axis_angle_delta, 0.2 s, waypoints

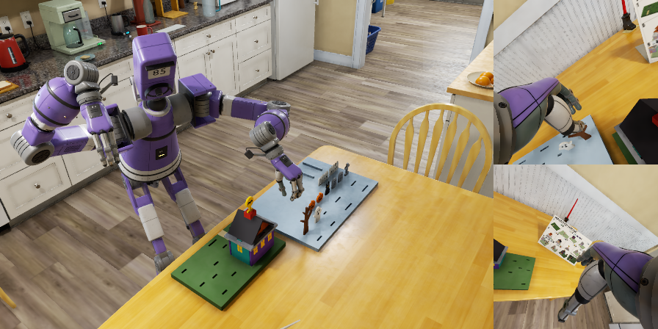R 418 -275 497, 0 0 -100, 99 -15 0, 96, tips 15 -12 123, 21 106 124, 4 106 125, -13 107 122. L 605 216 219, 7 0 -100, -96 -28 -7, 22, tips 15 -28 125, 24 -65 126, 6 -65 126, -10 -40 66. Base. Camera 1500 -505 1111, -71 44 -55, 56 83 -5

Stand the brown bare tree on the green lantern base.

right position: 0.0 0.0 0.0
left position: 1.0 4.2 -3.0; rotation: 0.60 -0.50 0.62 0.9; gripper: 2.2; thumb: 0.0 0.0 0.0; index: 0.0 0.0 0.0; middle: 0.0 0.0 0.0; ring: 0.0 0.0 -0.1
base: 0.0 0.0 0.0
